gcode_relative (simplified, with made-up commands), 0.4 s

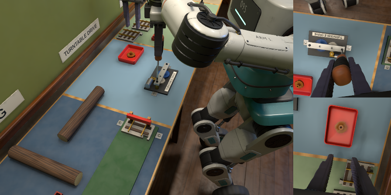R 499 -320 930, 0 0 -100, 92 -39 0, 40. L 399 -12 1001, 0 0 -100, 13 99 0, 29. Base. Camera 450 640 1455, -1 -68 -73, -100 3 -2

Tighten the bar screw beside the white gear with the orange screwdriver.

T2 G91 G1 X0.7 Y-1.0 Z-0.2 A-0.1 B0.0 C48.3 S0.1
